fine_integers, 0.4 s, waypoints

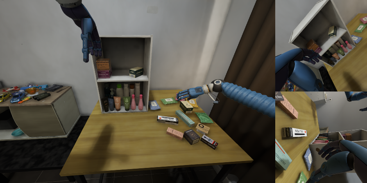R 803 -421 153, 56 28 -78, -19 96 21, 83, tips 15 -7 141, 23 91 143, 6 90 142, -11 91 138. L 550 129 518, 0 0 -100, -100 0 0, 116, tips 15 27 139, 23 -111 142, 6 -111 142, -10 -112 137. Camera 146 -9 574, 89 -6 -46, -7 -100 1
80304,-42113,15259,-1608,24910,3432,8287,1459,-740,14132,2303,9069,14273,599,9026,14232,-1087,9100,13770,55037,12926,51804,-22218,22208,40,11620,1515,2686,13880,2303,-11092,14216,602,-11085,14209,-1048,-11155,13745

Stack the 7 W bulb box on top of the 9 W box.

80924,-51651,9703,-2803,24890,3827,8306,1451,-799,14157,2300,9144,14271,597,9041,14235,-1084,9078,13773,55048,12936,51758,-22224,22209,24,11620,1515,2687,13880,2303,-11092,14216,602,-11085,14209,-1048,-11155,13745
